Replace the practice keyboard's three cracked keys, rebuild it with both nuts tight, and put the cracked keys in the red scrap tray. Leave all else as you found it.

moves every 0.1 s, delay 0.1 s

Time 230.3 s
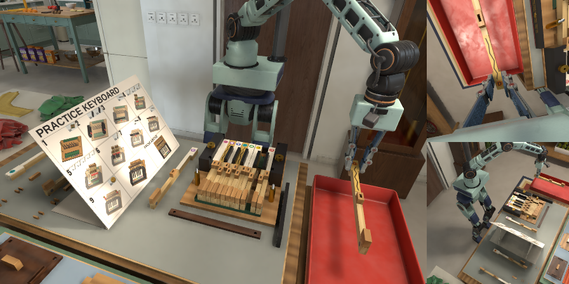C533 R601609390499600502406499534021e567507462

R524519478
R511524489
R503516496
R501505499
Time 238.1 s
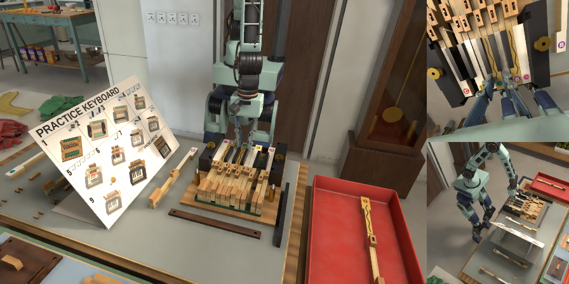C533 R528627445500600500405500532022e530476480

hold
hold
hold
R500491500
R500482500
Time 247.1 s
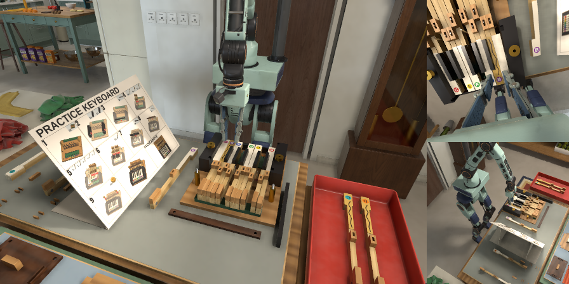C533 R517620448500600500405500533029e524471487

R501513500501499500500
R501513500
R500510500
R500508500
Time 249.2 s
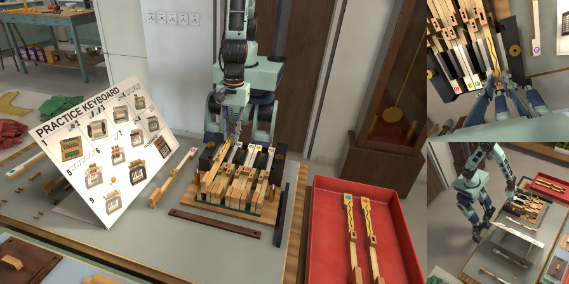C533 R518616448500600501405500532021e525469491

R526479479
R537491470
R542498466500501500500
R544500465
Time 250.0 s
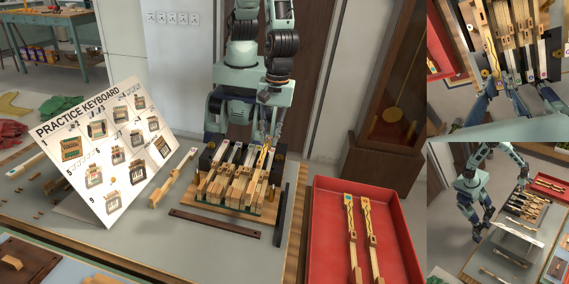C533 R549609422499600502406499533021e541476480

R542500466
R542501465499501499500
R543501465
R543501465
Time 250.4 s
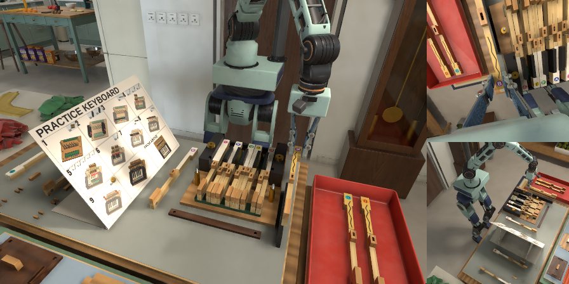C533 R568609407500600502406499534021e550486471

R542504466
R538510469
R526520479
R513525489
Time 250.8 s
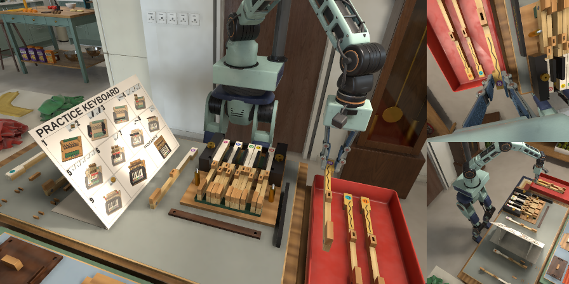C533 R583611395499600502406499533021e558497465

R503518496498501499500
hold
hold
R500499500
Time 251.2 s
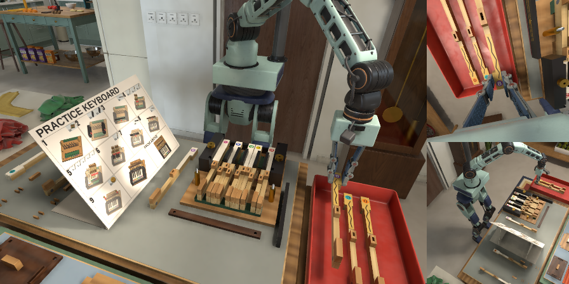C533 R587618392500600500406500534021e560503462

R500501499
R500508499
R500515500
R500522500
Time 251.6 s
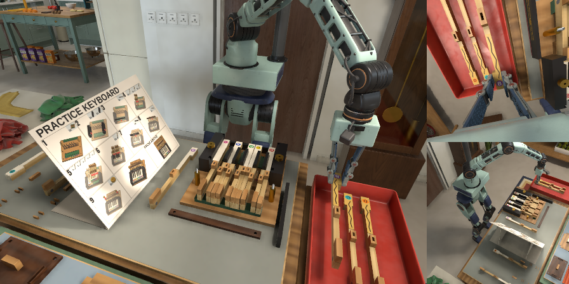C533 R587621392500600501406500534021e560505461

R499526500499500501500
R499525500
R500520500
R500511500
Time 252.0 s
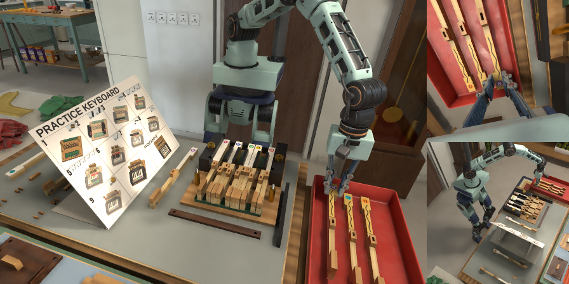C533 R586631392499600500406499534021e562511458

hold
hold
hold
hold
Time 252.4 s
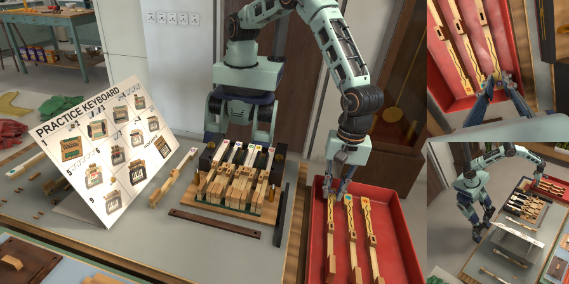C533 R586633392499600500406499534021e562511458

R501501500
R501503500
R500504500
R500505500
R500505500
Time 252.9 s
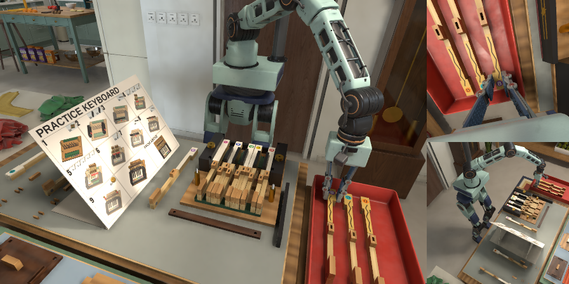C533 R587634392499600500406499534021e562512458

R500505500
R500504500
R500500500
hold
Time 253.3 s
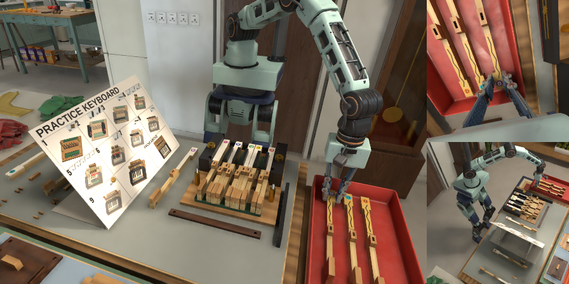C533 R587635392499600500406499534021e562513457

hold
hold
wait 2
R500500500500500500515
R500500500500500500510
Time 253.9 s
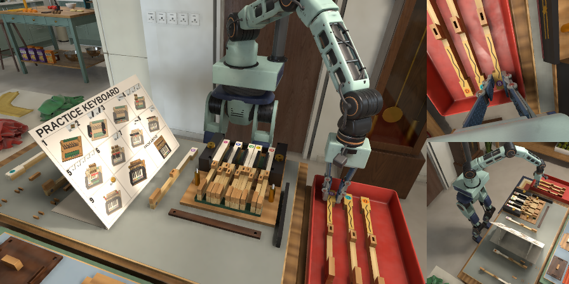C533 R587635392499600500406499534023e562513457

hold
hold
hold
hold
R500487500
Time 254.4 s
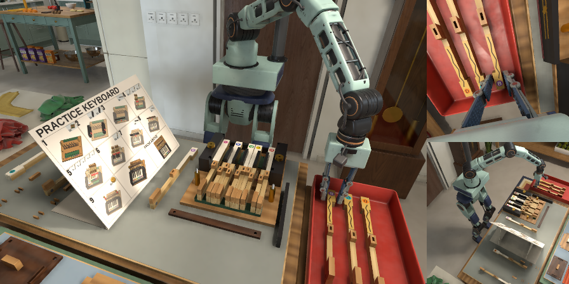C533 R587635392499600500406499534031e562513458

R500474500
R498463501
R494461503
R483461509
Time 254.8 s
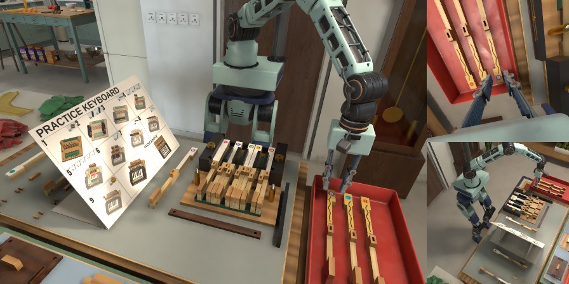C533 R585621392499600500406500534031e560503462

R470466516500500500510
R459477521
R454489524
R451497525
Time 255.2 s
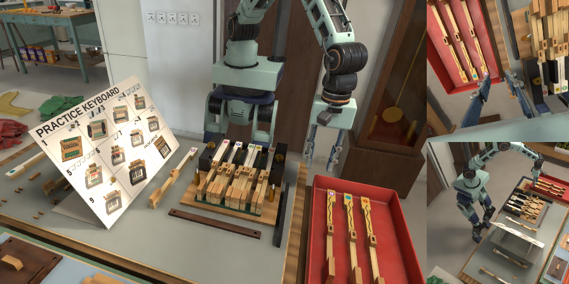C533 R569610401500600499406500534041e550488469

R450499525
R451500525
R451500525
R451500525
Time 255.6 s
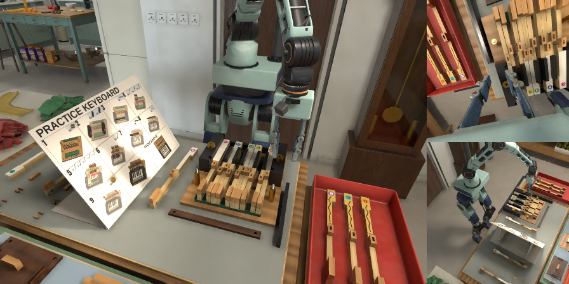C533 R548610412500600499406501534041e539480476

R450500526
R451500525
R452499525
R450500526501500501500
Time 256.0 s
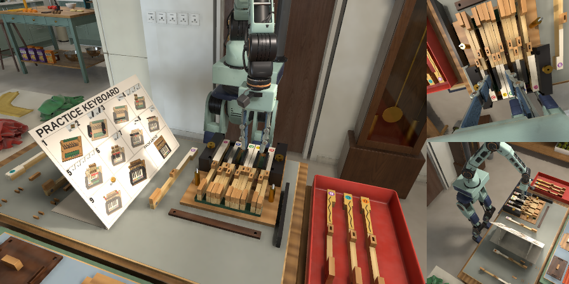C533 R527610423500600499406501534041e529474482

R450500526
R451500525
R451500525
R451500525
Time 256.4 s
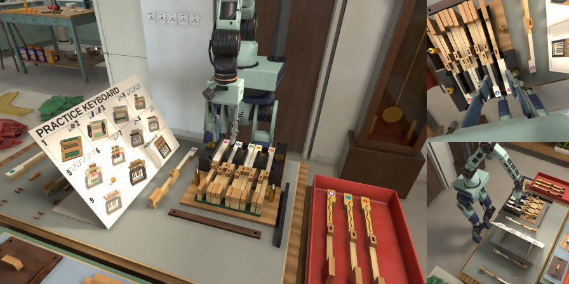C533 R505610435500600500406500534041e519471488

R452501525
R455510524
R460520521500500501500
R475527513
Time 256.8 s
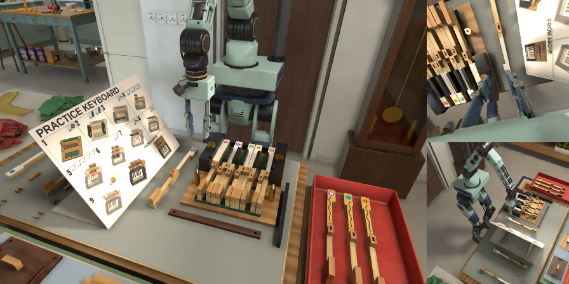C533 R488613444500600500406500534041e511471491

R490527505
R498517500
hold
hold
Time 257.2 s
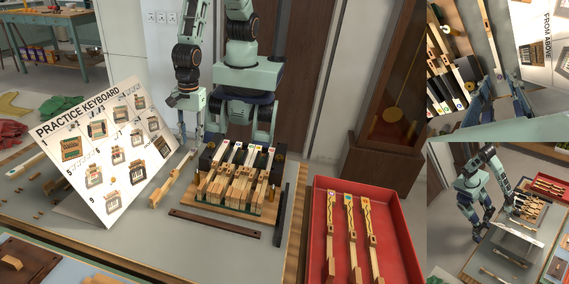C533 R483622446500600500406500534041e505477486

hold
R500508501
R499516501
R499518501
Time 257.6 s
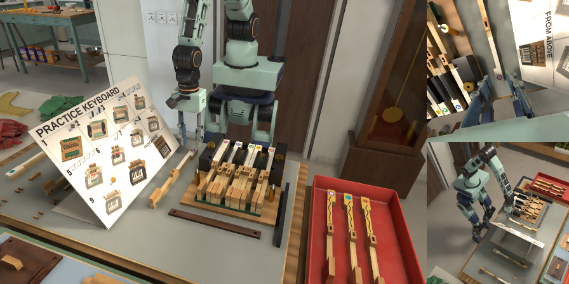C533 R483624447500600500406500534041e505477485

R500517501
R500515500
R500513500
R500507500
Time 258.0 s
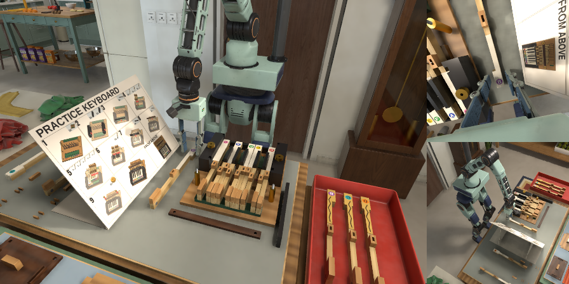C533 R483632447500600500406500534041e502483480

hold
hold
R500500500500500500468
hold
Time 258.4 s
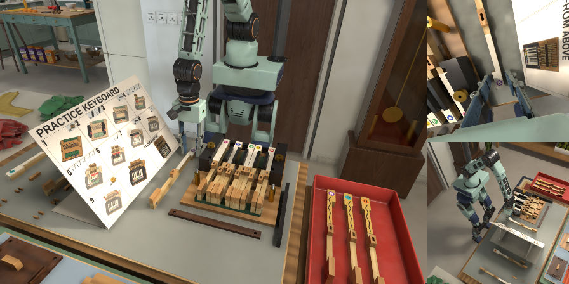C533 R483632447499600500406500534041e501483480

hold
hold
hold
hold
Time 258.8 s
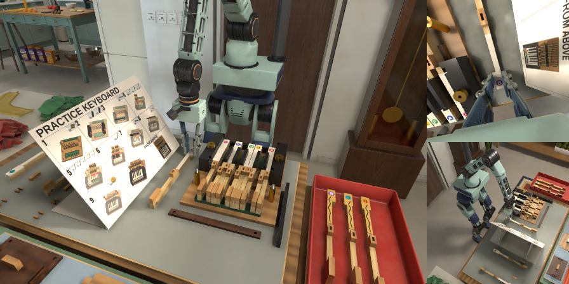C533 R483632447499600500406500534021e501483480

hold
hold
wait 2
R500485500
R500470500
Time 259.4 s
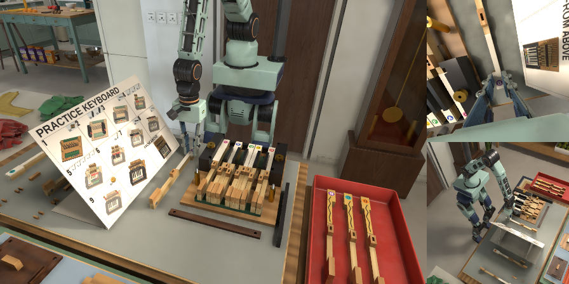C533 R483632447499600500406500534021e501483480

R500460500
R502458500
R513462501
R527470501
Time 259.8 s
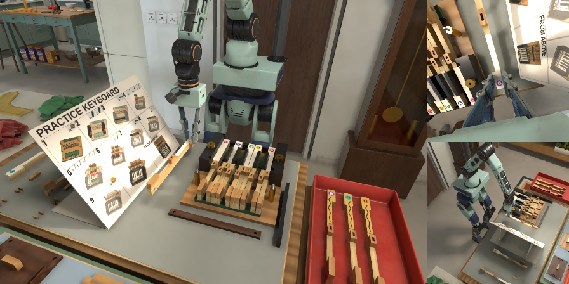C533 R483615447500600500406500534021e509471492

R541484501500499500500
R551495502
R556500503500498499500
R553502503
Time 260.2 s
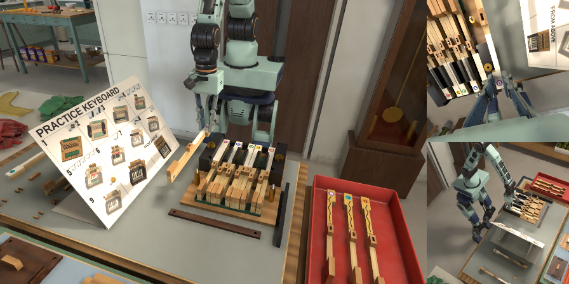C533 R502609448499600500406499533021e520467496

R539511502
R523518501
R510514500
hold
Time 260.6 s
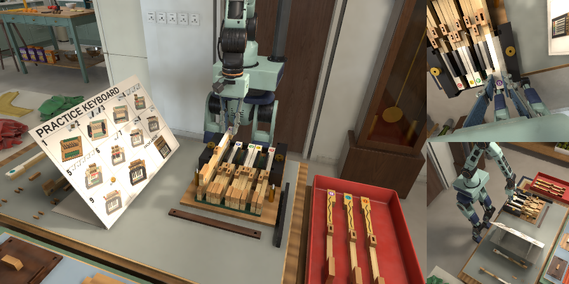C533 R517613448499600500405499532021e524468493

R500500500
hold
hold
R500502501
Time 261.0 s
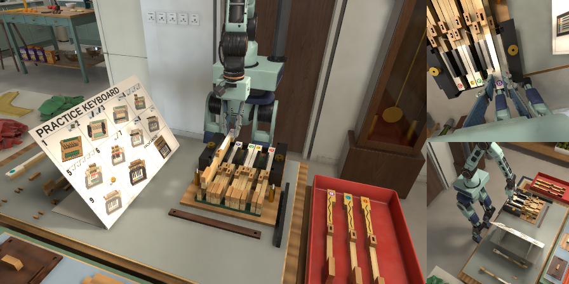C533 R517614448500600500405500532021e524468492

R500505501
R500508500
R500508500
hold
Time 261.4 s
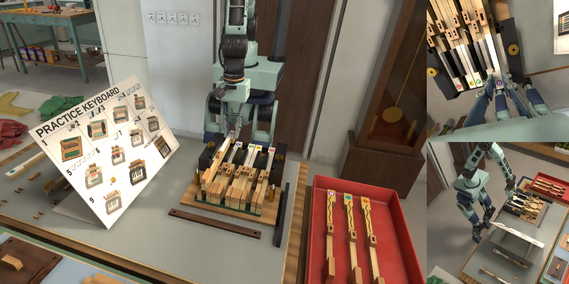C533 R517616449500600500405500532021e524469490

hold
hold
R499501500
R499503500
